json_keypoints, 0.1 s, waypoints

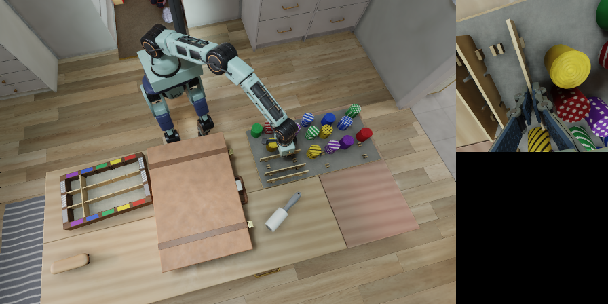R 652 334 52, 3 16 -99, -98 21 0, 4. Base. Camera 918 -81 1116, -34 16 -93, 43 90 -1
{"arm": {"points": [647.8, 314.2, 170.4, 663.2, 331.5, 52.1, 639.9, 336.5, 52.2]}, "base": [0.0, 0.0, 0.000]}

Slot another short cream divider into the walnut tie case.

{"arm": {"points": [647.6, 314.2, 182.4, 661.3, 331.9, 64.1, 641.8, 336.1, 64.2]}, "base": [0.0, -0.2, 0.000]}
